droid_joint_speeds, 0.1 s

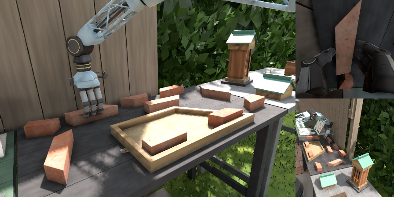R joints 39 68 28 60 -30 59 -142, 844 -383 52, -1 0 -100, -65 76 1, 55, tips 0 -41 176, 30 38 178, 0 38 178, -30 38 178. Torso joints 504. Base. Camera 471 365 363, 13 -94 -33, -99 -13 -4

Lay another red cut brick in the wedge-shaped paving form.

[0.00, 0.00, 0.00, 0.00, 0.00, 0.00, 0.00, 0.76, 0.000, -0.022, 0.000, 0.000, -0.011, 0.000, 0.000, 0.000, 0.000, 0.000, 0.000, 0.000, 0.000, 0.000, 0.000, 0.00]
